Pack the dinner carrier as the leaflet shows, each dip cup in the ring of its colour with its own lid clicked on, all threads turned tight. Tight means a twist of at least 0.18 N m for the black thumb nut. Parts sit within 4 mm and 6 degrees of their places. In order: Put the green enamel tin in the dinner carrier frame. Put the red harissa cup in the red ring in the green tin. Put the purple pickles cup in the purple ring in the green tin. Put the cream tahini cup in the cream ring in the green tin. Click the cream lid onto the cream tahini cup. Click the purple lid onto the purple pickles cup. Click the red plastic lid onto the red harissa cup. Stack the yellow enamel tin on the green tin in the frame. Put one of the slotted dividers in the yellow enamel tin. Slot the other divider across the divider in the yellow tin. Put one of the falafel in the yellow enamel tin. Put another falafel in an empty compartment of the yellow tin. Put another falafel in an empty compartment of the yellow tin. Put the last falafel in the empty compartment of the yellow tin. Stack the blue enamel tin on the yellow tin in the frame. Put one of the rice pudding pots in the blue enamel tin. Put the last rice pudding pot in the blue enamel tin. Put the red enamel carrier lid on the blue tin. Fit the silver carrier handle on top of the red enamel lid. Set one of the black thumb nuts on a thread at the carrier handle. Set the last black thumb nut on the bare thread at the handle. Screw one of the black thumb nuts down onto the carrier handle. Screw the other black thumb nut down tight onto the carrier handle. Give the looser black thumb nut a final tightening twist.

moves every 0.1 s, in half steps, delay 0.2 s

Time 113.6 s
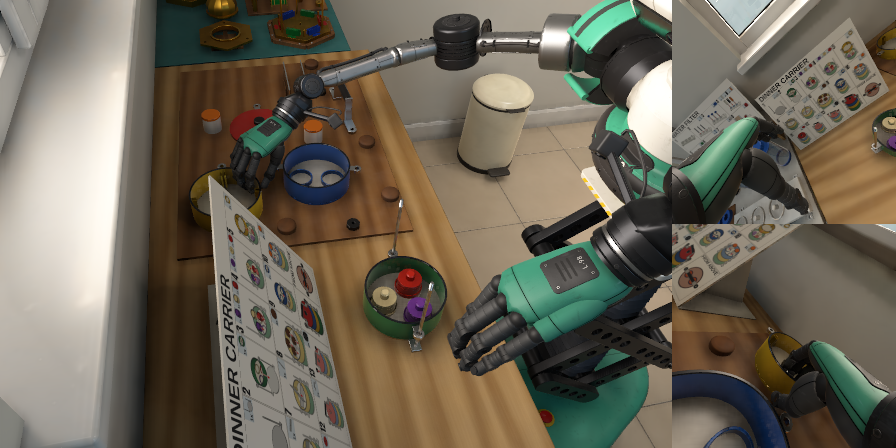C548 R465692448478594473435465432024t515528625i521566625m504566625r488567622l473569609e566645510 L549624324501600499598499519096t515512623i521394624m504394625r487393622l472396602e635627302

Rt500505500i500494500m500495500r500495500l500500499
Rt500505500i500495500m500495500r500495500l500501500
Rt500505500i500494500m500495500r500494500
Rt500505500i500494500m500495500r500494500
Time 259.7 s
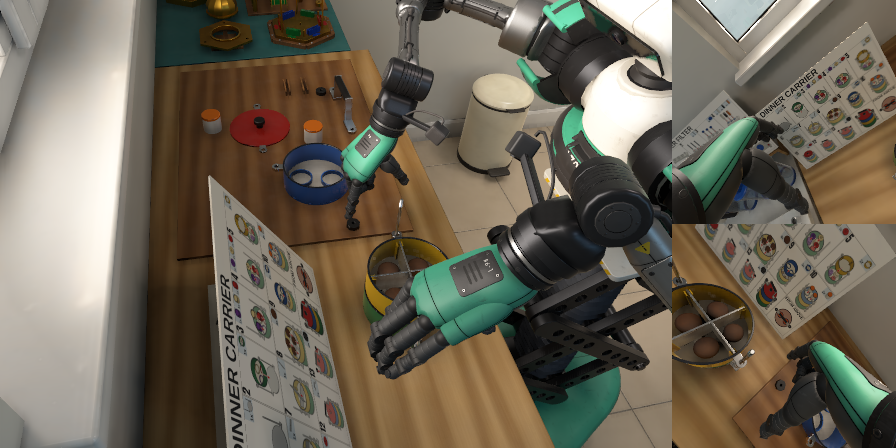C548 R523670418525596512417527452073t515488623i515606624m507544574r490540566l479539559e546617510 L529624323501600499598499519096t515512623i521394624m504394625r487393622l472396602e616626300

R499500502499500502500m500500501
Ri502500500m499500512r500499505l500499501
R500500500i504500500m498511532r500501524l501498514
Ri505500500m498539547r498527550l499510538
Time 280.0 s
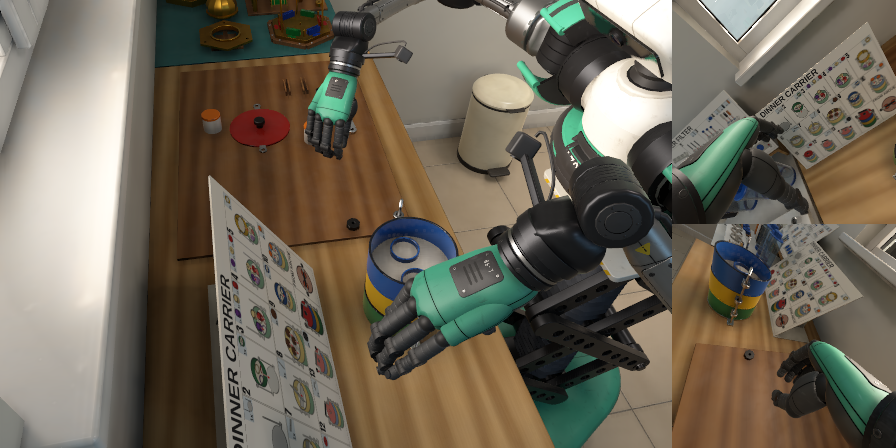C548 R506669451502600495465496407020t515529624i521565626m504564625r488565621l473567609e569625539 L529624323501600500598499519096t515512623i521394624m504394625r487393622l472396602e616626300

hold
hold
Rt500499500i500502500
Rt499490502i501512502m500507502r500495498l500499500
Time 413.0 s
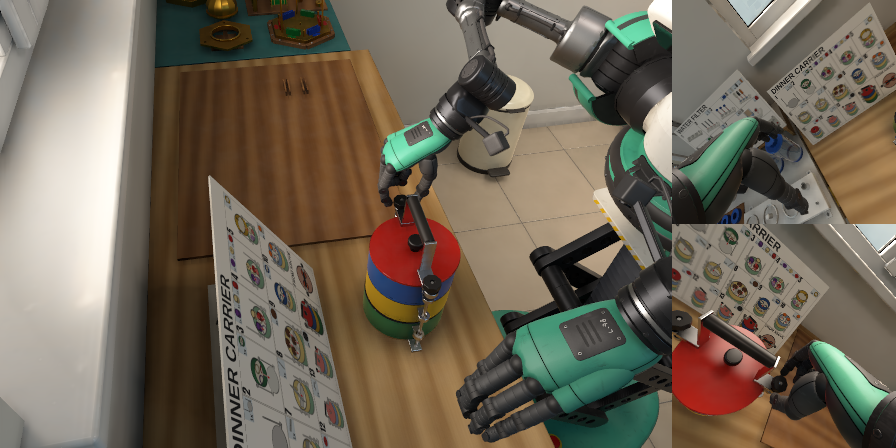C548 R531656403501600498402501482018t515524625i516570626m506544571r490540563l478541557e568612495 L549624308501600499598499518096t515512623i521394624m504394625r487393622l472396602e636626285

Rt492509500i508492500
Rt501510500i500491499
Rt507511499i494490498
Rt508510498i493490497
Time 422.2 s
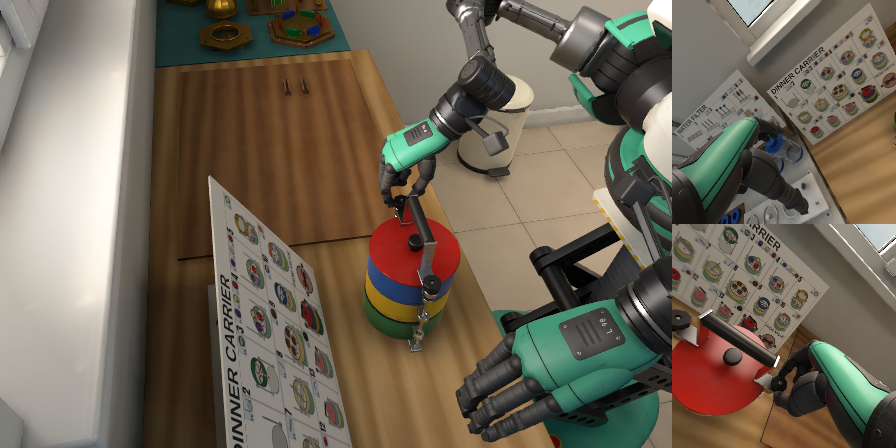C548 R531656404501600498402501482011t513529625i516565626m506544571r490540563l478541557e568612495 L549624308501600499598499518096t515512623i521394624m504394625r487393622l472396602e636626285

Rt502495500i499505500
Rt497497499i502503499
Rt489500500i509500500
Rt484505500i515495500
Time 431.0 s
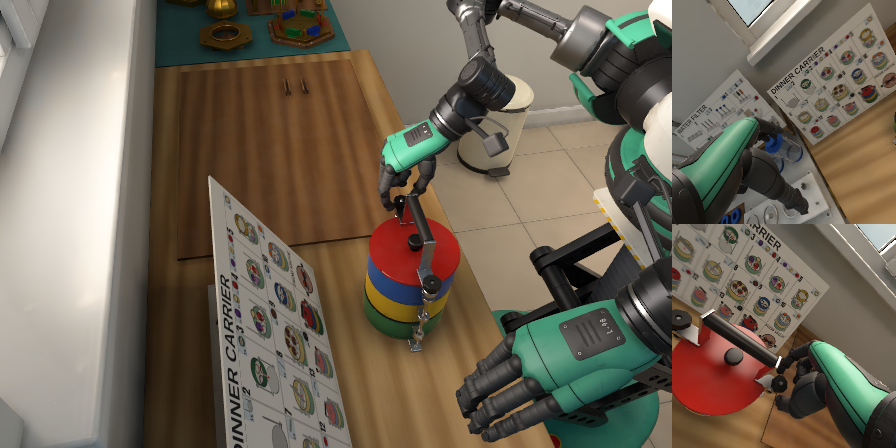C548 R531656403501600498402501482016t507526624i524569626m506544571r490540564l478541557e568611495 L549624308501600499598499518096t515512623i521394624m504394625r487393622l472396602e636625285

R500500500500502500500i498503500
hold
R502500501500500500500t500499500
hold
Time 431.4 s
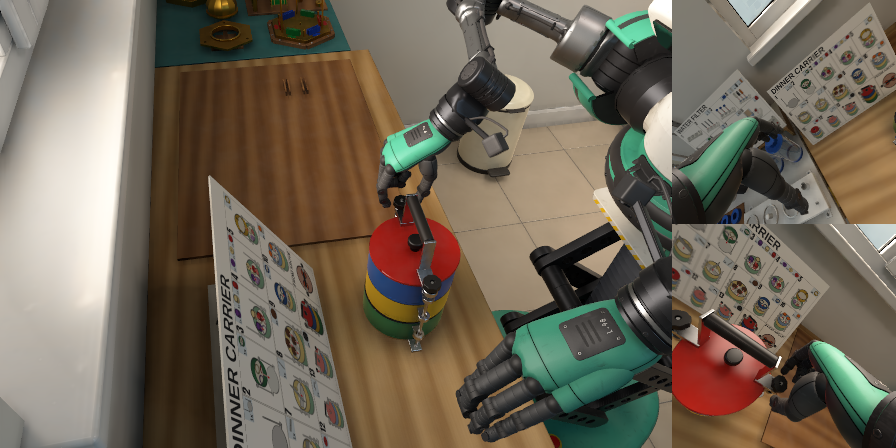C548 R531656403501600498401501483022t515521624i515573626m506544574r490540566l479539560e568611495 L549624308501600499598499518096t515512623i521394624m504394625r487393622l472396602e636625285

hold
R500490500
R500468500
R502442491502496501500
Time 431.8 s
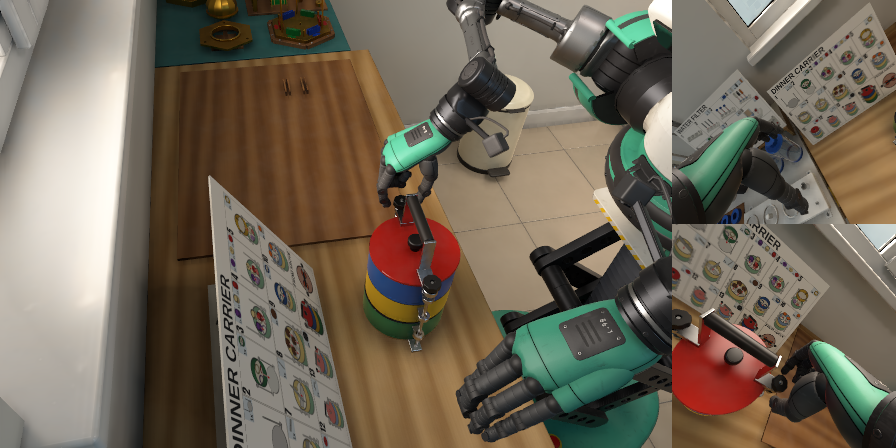C548 R532656403501600498402501482023t515521624i515573626m506544574r490540566l479539560e568611495 L549624308501600499598499518096t515512623i521394624m504394625r487393622l472396602e636625285

R506420475503486502500
R509408454505476504500e498458462
R513408438508468503500e496456448
R515416429508464503500e497458440
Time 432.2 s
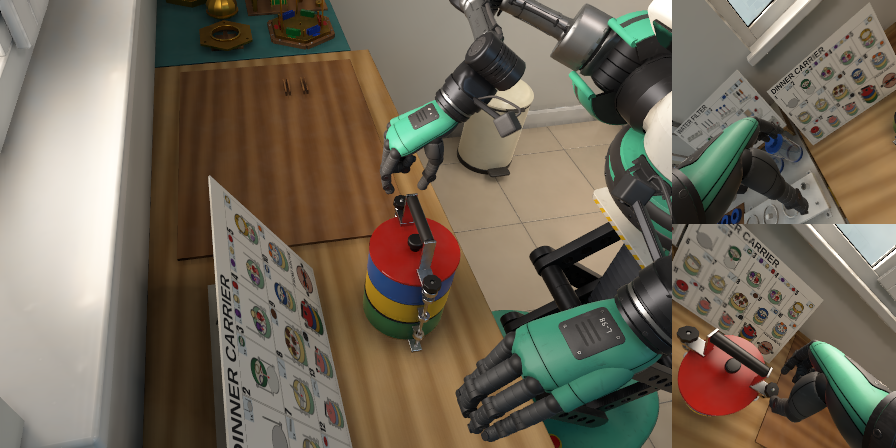C548 R532644401500600499403500477023t515521624i515573626m506544574r490540566l479539560e568608493 L549624308501600499598499518096t515512623i521394624m504394625r487393622l472396602e636625285

R515428426508462503500
R515442426506462505500
R515460426505462506500
R515480426507462508500
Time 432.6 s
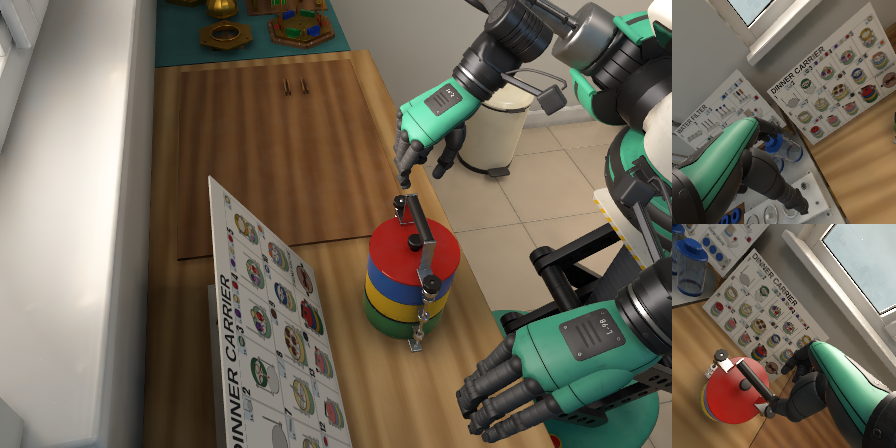C548 R535628387498600505411500453023t515521624i515573626m506544574r490540566l479539560e567600482 L549624308501600499598499518096t515512623i521394624m504394625r487393622l472396602e636626285

R515498426507460508500
R515518426505460506500
R514542431505464506500e492516457
R513566442504470505500e489526467
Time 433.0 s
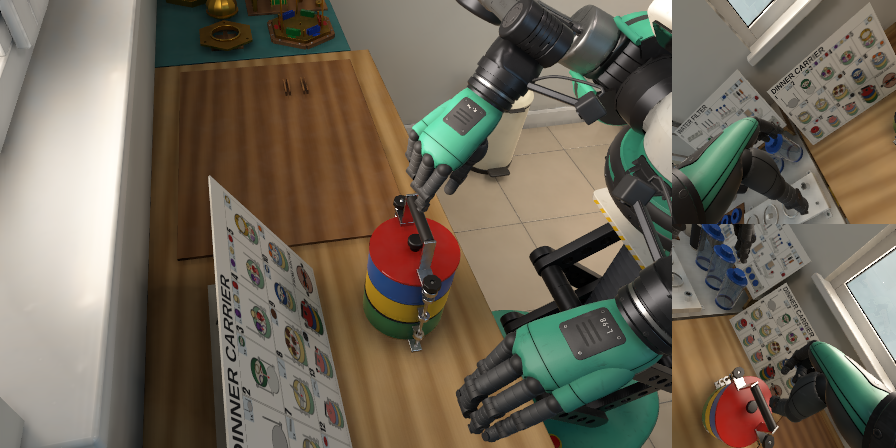C548 R538625372491599508427499431023t515521624i515573626m506544574r490540566l479539560e566598470 L549624308501600499598499518096t515512623i521394624m504394625r487393622l472396602e636626285

R507588463502480504500e487534488
R503594485e486536502
R501582498
R502560501
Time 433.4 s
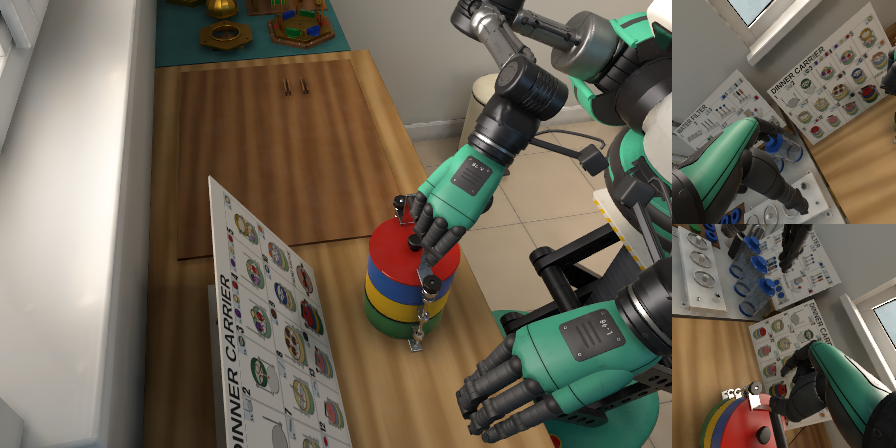C548 R540639362487599509441499419023t515521624i515573626m506544574r490540566l479539560e564603463 L549624308501600500598499518096t515512623i521394624m504394625r487393622l472396602e636626285

R500528500
hold
hold
hold
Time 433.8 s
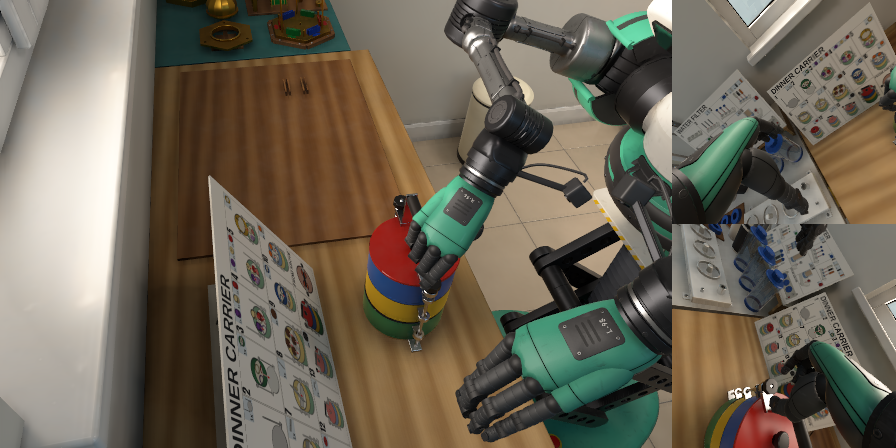C548 R539649362486599508441499419023t515521624i515573626m506544574r490540566l479539560e562608464 L549624308501600499598499518096t515512623i521394624m504394625r487393622l472396602e636626285

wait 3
R500514500501498498500
R500526503
R500532503
R500524500
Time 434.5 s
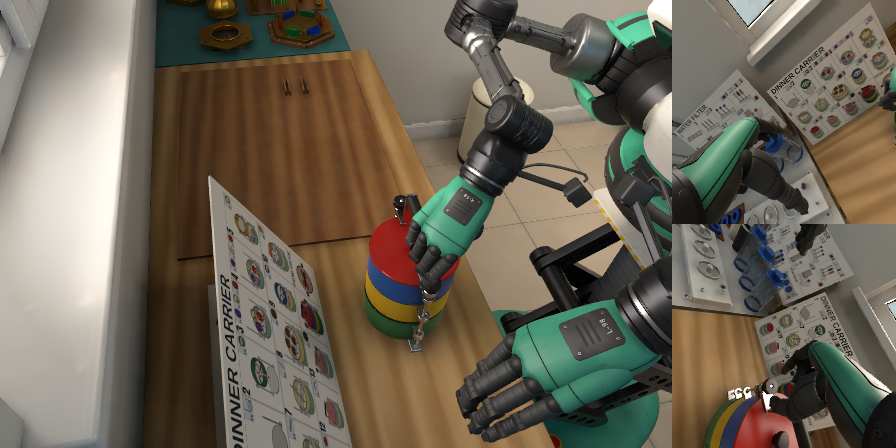C548 R540650362487599508441499419023t515521624i515573626m506544574r490540566l479539560e562608464 L549624308501600499598499518096t515512623i521394624m504394625r487393622l472396602e636626285

R500514500
hold
hold
hold
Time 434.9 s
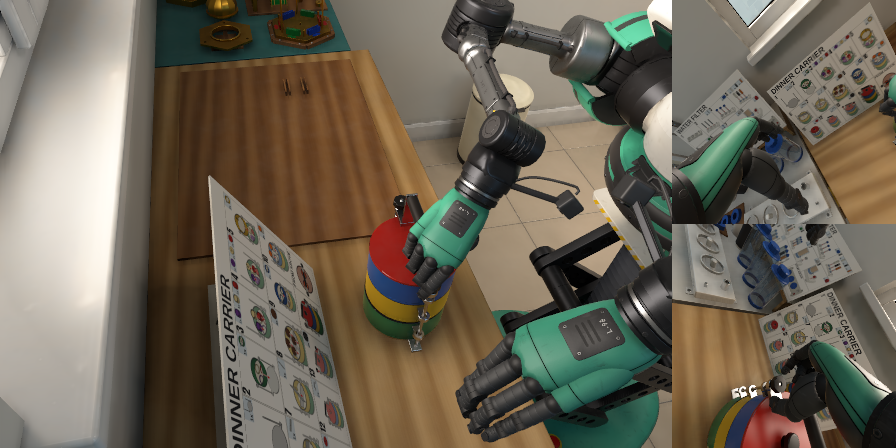C548 R540655362487599509442500419023t515521624i515573626m506544574r490540566l479539560e562611464 L549624308501600499598499518096t515512623i521394624m504394625r487393622l472396602e636626285

R500500500t500506500i500495500
hold
Ri500494500
Rt500505500i500494500
Rt500504500i500494500
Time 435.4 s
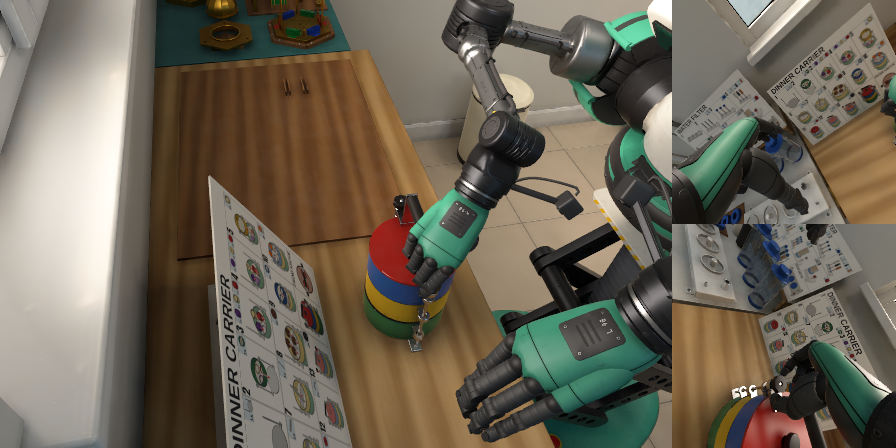C548 R540655362487599509442499419017t515525624i515570626m506544574r490540566l479539560e562611464 L549624308501600499598499518096t515512623i521394624m504394625r487393622l472396602e636626285

Rt500504500i500494500
Rt500502499i500496499
Rt500506498i501492497m500500498r500500498l500501498
Rt501509498i502490497m500500497r500500497l501500497
Rl501500497
Rt501509498m500500497r500500497l501500497
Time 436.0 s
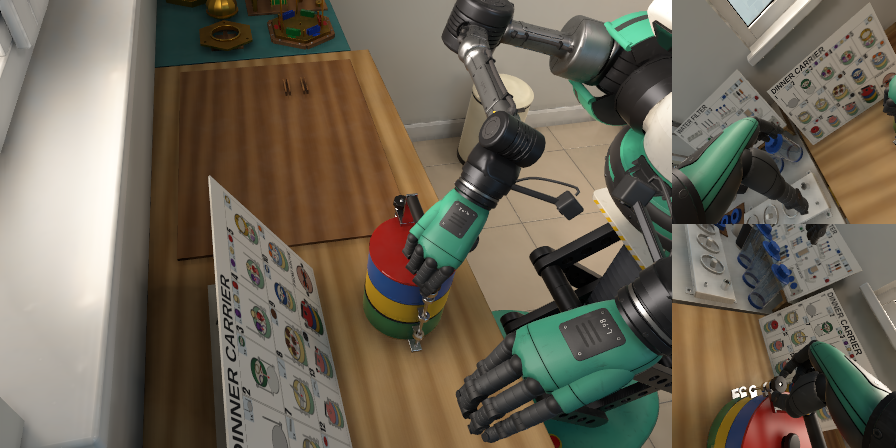C548 R540655362487599509442499419012t515528625i515565626m506544574r490540566l479539560e562611464 L549624308501600500598499518096t515512623i521394624m504394625r487393622l472396602e636626285

Rm500500497r500500497
Rm500500497l500500498
Rm500500497r500500497l500500498
hold
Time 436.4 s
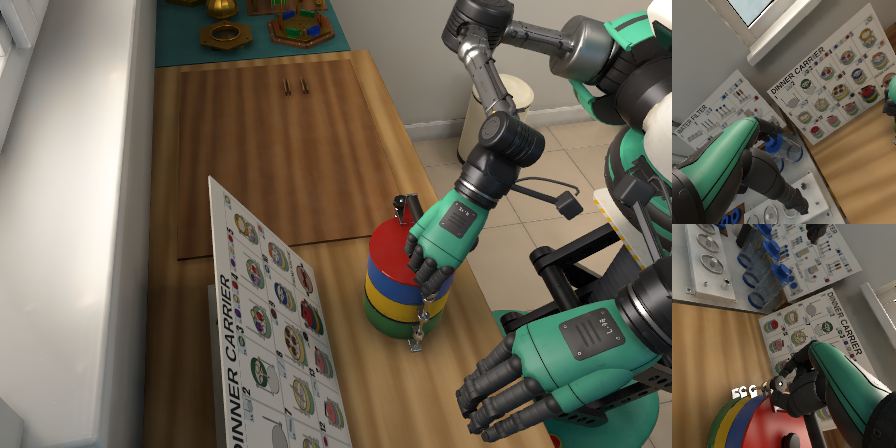C548 R539655362487599509442500419011t515529624i516565626m506544569r490540561l479539555e562611464 L549624308501600499598499518096t515512623i521394624m504394625r487393622l472396602e636626285

Rm500500497r500501497l500501498
hold
Rm500500497r500501498l500501498
hold
hold
Rm500501499r500501499l500501499
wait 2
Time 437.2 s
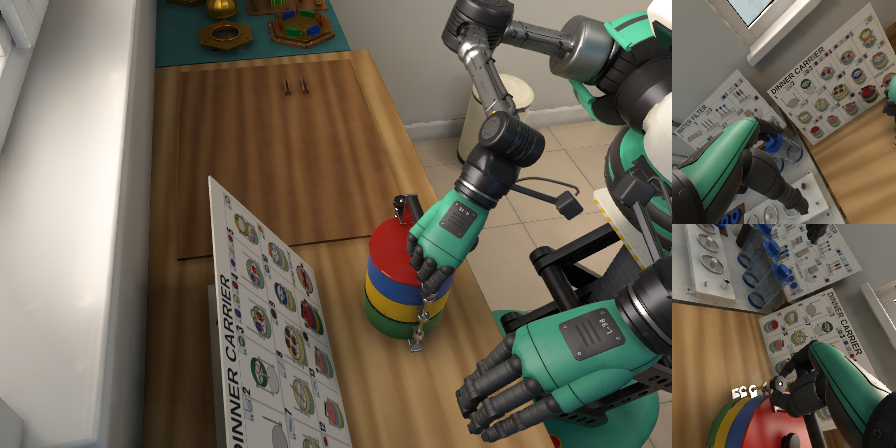C548 R539655362487599509442499419011t515529624i516565626m507544564r490541557l479540552e562611464 L549624308501600499598499518096t515512623i521394624m504394625r487393622l472396602e636626285

Rt501504499i501496499m500499502r500499502l500499501
Rt500496500i500504500m500499503l500499502
Rt498495500i501505500m500499503r500499503l501499503
Rt493497500i507503500m500500503r500500503
Rt487502500i512498500l501500502
Rt485507500i514493500m500500502r500500502
Rt490509500i510492500l500500501
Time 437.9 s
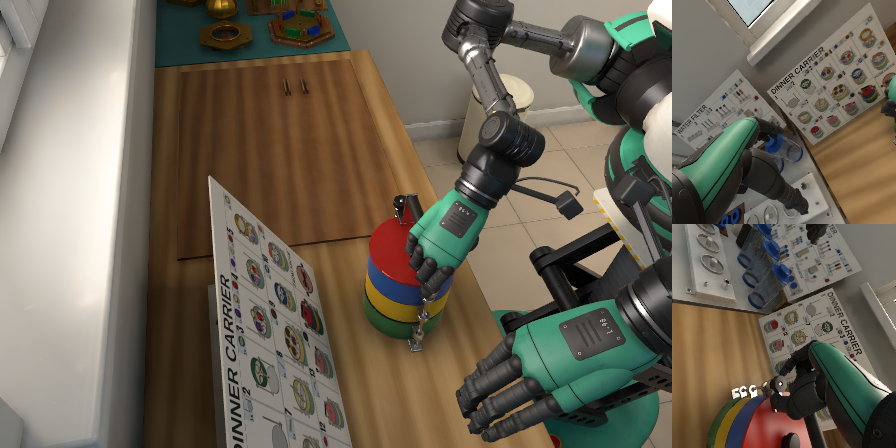C548 R540655362487599509442499419016t514525624i516569626m507544566r491540559l479540553e562611464 L549624308501600499598499518096t515512623i521394624m504394625r487393622l472396602e636626285

Rt498509500i502492499m500500501
Rt506510499i496490498m500500501r500500501l500499501
Rt508510499i493489498
Rt509506500i495493499m500500501
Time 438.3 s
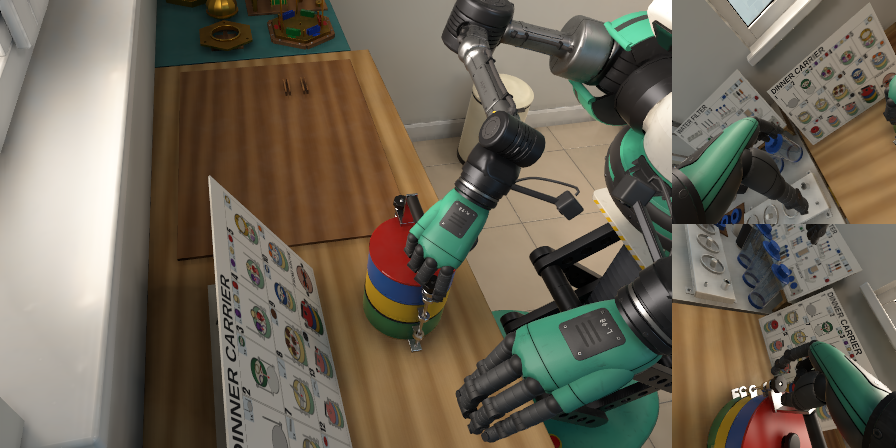C548 R540655362487599509442500419005t499533625i532561626m507544568r491540562l479540555e562611464 L549624308501600499598499518096t515512623i521394624m504394625r487393622l472396602e636626285

Ri495494498r500500501
Rt510505499i495494497m500500501l500500501
Rt510505498i494494497
Rt511506498i493494497
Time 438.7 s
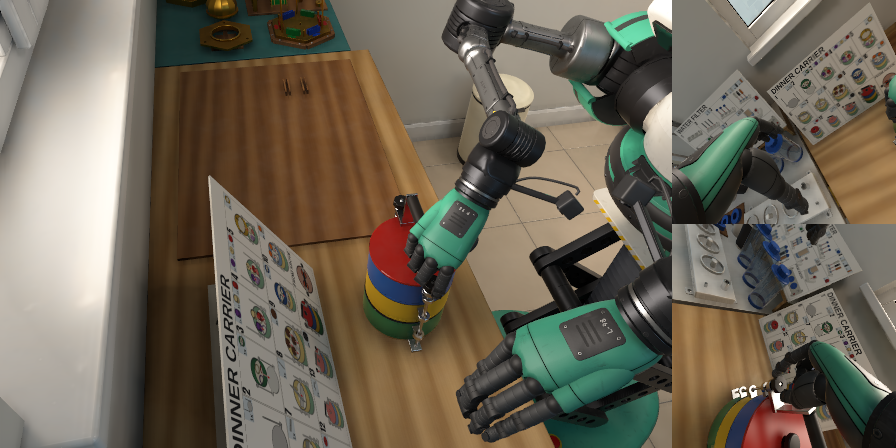C548 R540655362487599508442499419002t502535625i528559626m507544569r491540562l479539556e562611464 L549624308501600499598499518096t515512623i521394624m504394625r487393622l472396602e636626285

Rt511506498i493493497
Rt511508498i493492497
Rt511509497i495491497
hold
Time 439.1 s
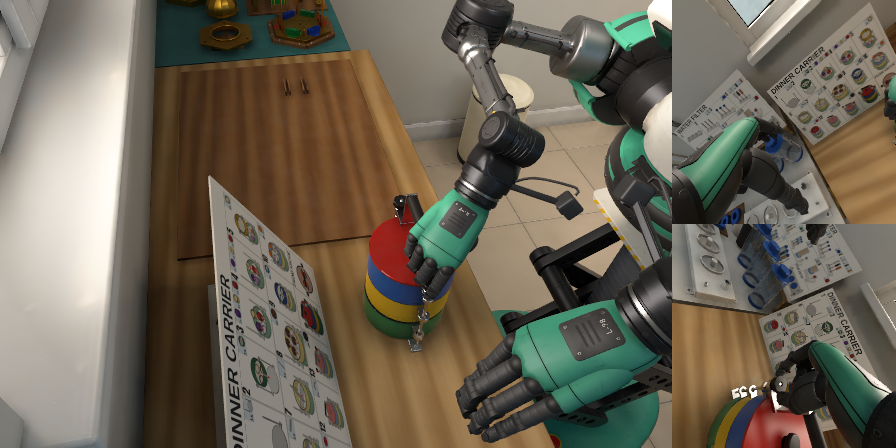C548 R540655362487599509442500419008t508531625i521563626m507544570r491540563l478539557e562611464 L549624308501600500598499518096t515512623i521394624m504394625r487393622l472396602e636626285

Rt504499500i498501500
Rt503496500i499504500
Rt501495500i499504500
Rt496497500i504503500
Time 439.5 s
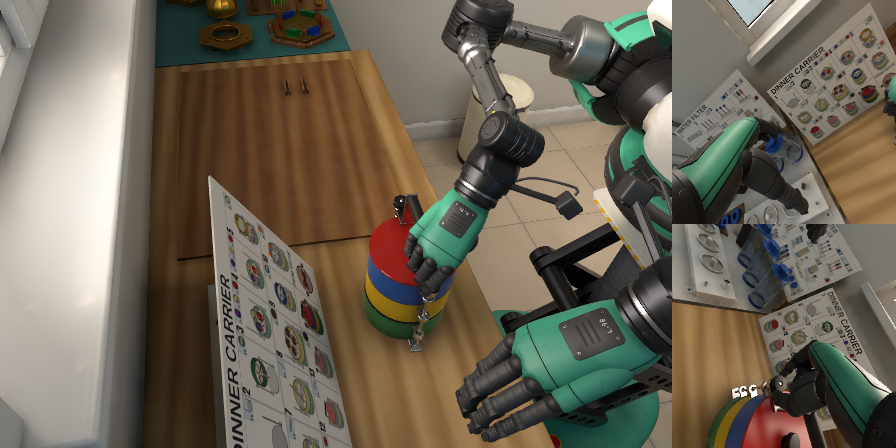C548 R539655362487599509442500419011t515529624i515565626m507544570r491540563l478539557e562611464 L549624308501600499598499518096t515512623i521394624m504394625r487393622l472396602e636626285

Rt489500500i511499500
Rt484505500i515495500
Rt485508500i513493500
Rt494509499i506492499
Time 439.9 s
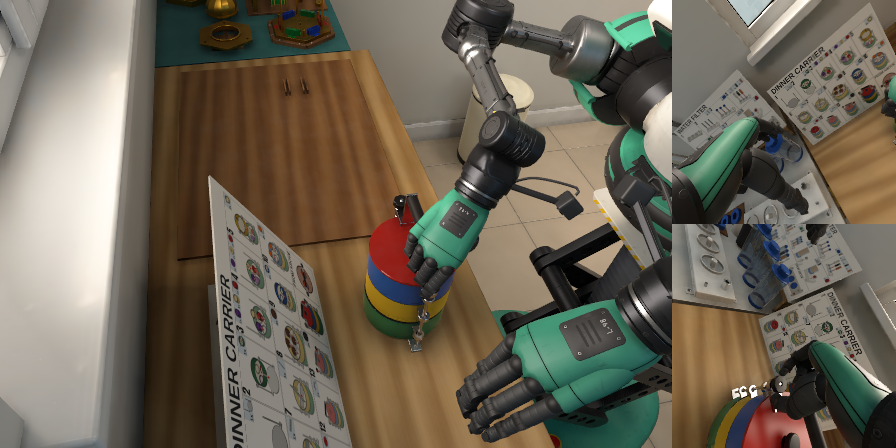C548 R540655362487599509442500419017t512525625i519569626m507544570r491540563l478539557e562611464 L549624308501600499598499518096t515512623i521394624m504394625r487393622l472396602e636626285

Rt503510499i499491498
Rt508511499i494489497
Rt509506500i494492498
hold
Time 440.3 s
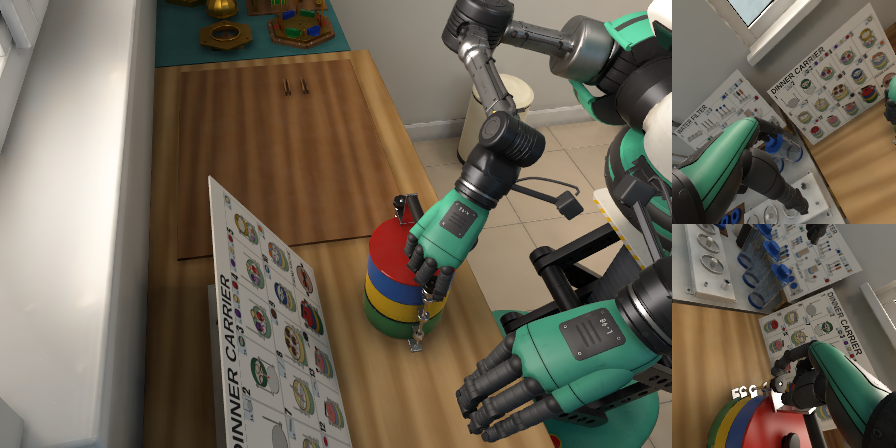C548 R540655362487599509442499419004t499533625i532561626m507544570r491540563l478539557e562611464 L549624308501600499598499518096t515512623i521394624m504394625r487393622l472396602e636626285

Rt509505499i495494498
Rt510505499i494494498
Rt511505498i493494497
Rt512506498i493494497
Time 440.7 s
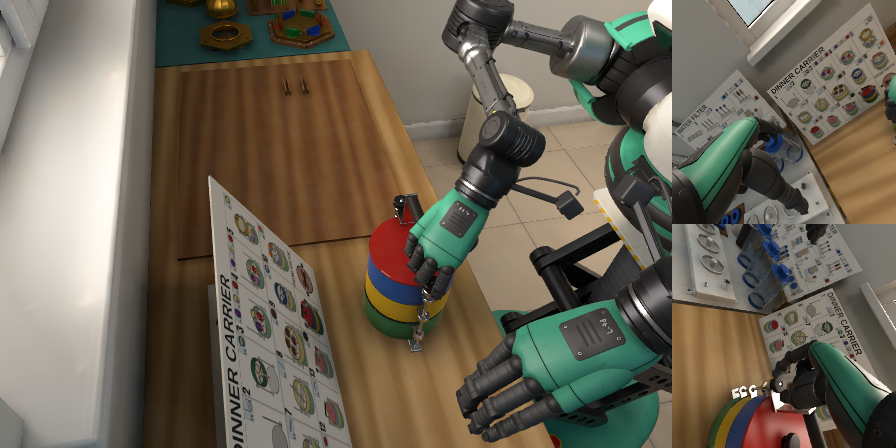C548 R540655362487599509442499419002t502535625i528559626m507544570r491540563l478539557e562611464 L549624308501600499598499518096t515512623i521394624m504394625r487393622l472396602e636626285

Rt512508498i493493497
Rt511509497i494491497
Rt510510497
Rt506500500i497500500
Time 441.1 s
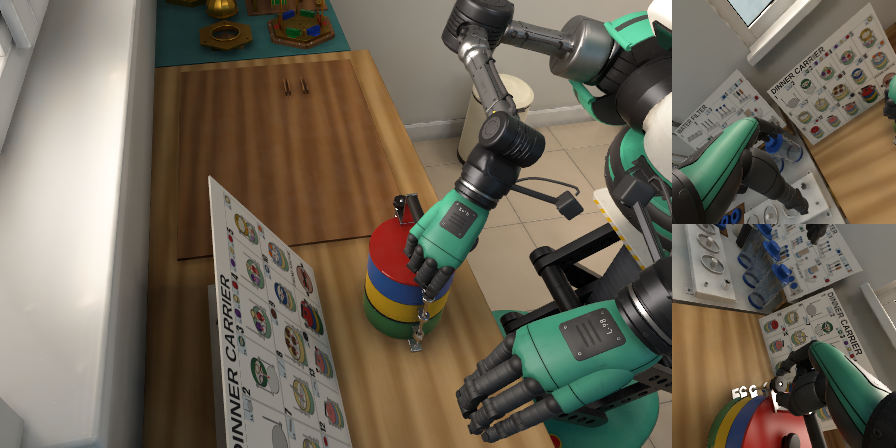C548 R540655362487599509442500419009t509530625i520564626m507544570r491540563l478539557e562611464 L549624308501600500598499518096t515512623i521394624m504394625r487393622l472396602e636626285

Rt504497500i499502500
Rt503496500i499504500
Rt499497500i502503500
Rt492499500i508501500
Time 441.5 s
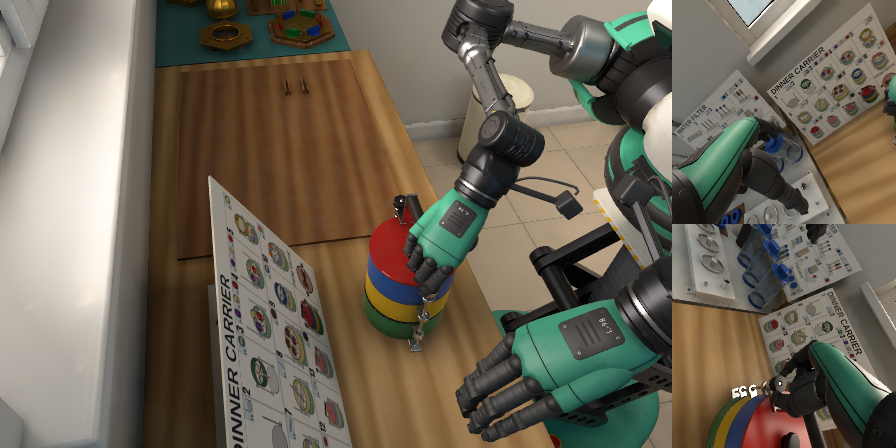C548 R539655362487599509442500419013t515527625i515567626m507544570r491540563l478539557e562611464 L549624308501600499598499518096t515512623i521394624m504394625r487393622l472396602e636626285

Rt485504500i514496500
Rt484507500i515493500
Rt490509499i509492499
Rt499509499i501491498
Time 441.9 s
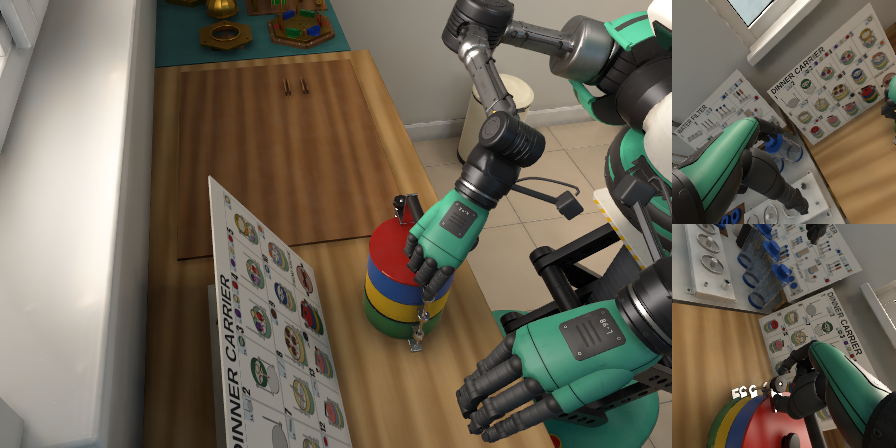C548 R540655362487599509442500419016t509526625i523568626m507544570r491540563l478539557e562611464 L549624308501600499598499518096t515512623i521394624m504394625r487393622l472396602e636626285

Rt506511499i495490498
Rt509510500i494490498
Rt509506500i495493498
Rt509506500i494493498
